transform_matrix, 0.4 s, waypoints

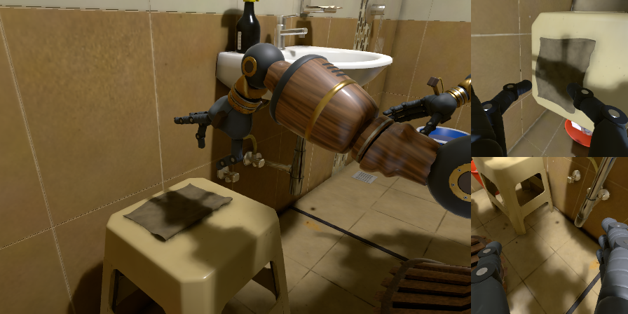R 325 -261 593, 57 61 -55, 77 -64 7, 126, tips 0 -75 145, 23 74 147, 0 74 147, -23 74 147. L 565 302 604, 52 3 -85, -85 -4 -53, 46, tips 0 32 145, 23 -102 129, 0 -31 146, -23 -102 130. Camera 102 745 881, 61 -68 -41, -74 -67 3
right matrix: 0.307 0.765 0.566 0.325 0.463 -0.640 0.614 -0.261 0.832 0.073 -0.551 0.593; gripper: 0.126; thumb: 0.000 -0.075 0.145; index: 0.023 0.074 0.147; middle: 0.000 0.074 0.147; ring: -0.023 0.074 0.147
left matrix: 0.051 -0.850 0.525 0.565 -0.999 -0.043 0.028 0.302 -0.001 -0.526 -0.851 0.604; gripper: 0.046; thumb: 0.000 0.032 0.145; index: 0.023 -0.102 0.129; middle: 0.000 -0.031 0.146; ring: -0.023 -0.102 0.130

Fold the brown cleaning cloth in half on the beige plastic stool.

right matrix: 0.308 0.765 0.566 0.324 0.463 -0.640 0.613 -0.262 0.831 0.074 -0.551 0.593
left matrix: 0.052 -0.736 0.674 0.451 -0.999 -0.041 0.032 0.312 0.004 -0.675 -0.738 0.626; index: 0.023 -0.103 0.129; ring: -0.023 -0.103 0.129
